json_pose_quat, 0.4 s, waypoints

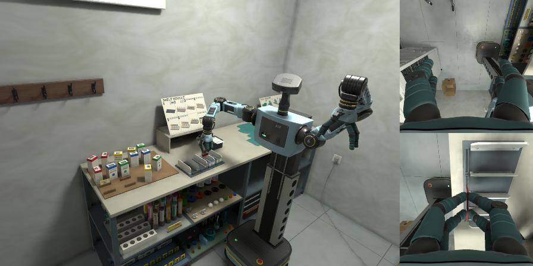R 344 -345 171, 0 -1 -100, 6 -100 1, 0, tips 19 -4 131, 19 8 130, -19 7 130, -19 -5 130. L 340 439 582, 0 0 -100, 0 -100 0, 112, tips 19 66 131, 19 -66 131, -19 -66 131, -19 66 131. Base. Camera 1342 785 969, -58 -70 -40, -79 62 6
{"right": {"position": [0.344, -0.345, 0.171], "rotation": [0.004, 1.000, 0.030, -0.001], "gripper": 0.000, "thumb": [0.019, -0.004, 0.131], "index": [0.019, 0.008, 0.130], "middle": [-0.019, 0.007, 0.130], "ring": [-0.019, -0.005, 0.130]}, "left": {"position": [0.340, 0.439, 0.582], "rotation": [0.001, 1.000, 0.000, 0.000], "gripper": 0.112, "thumb": [0.019, 0.066, 0.131], "index": [0.019, -0.066, 0.131], "middle": [-0.019, -0.066, 0.131], "ring": [-0.019, 0.066, 0.131]}, "base": [0.000, 0.000, 0.000]}

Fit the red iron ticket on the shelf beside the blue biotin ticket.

{"right": {"position": [0.343, -0.346, 0.084], "rotation": [0.009, 0.999, 0.036, 0.002], "thumb": [0.019, 0.015, 0.119], "index": [0.019, -0.021, 0.110], "middle": [-0.019, -0.022, 0.110], "ring": [-0.019, 0.020, 0.112]}, "left": {"position": [0.342, 0.439, 0.581]}}
